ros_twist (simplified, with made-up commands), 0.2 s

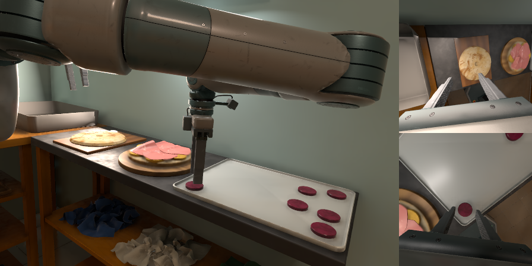R 434 -348 44, 0 0 -100, -89 -46 0, 62. L 684 291 225, -6 -26 -96, -21 -94 27, 80. Base. Camera -198 -564 307, 92 32 -22, 34 -94 8

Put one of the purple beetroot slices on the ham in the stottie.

right_twist: {linear: {x: -0.004, y: -0.009, z: -0.075}, angular: {x: 0.00, y: 0.00, z: 0.00}}
right_gripper: {position: 0.062}
left_twist: {linear: {x: 0.000, y: 0.000, z: 0.000}, angular: {x: 0.00, y: 0.00, z: 0.00}}
left_gripper: {position: 0.080}
cmd_vel: {linear: {x: 0.000, y: 0.000}, angular: {z: 0.00}}
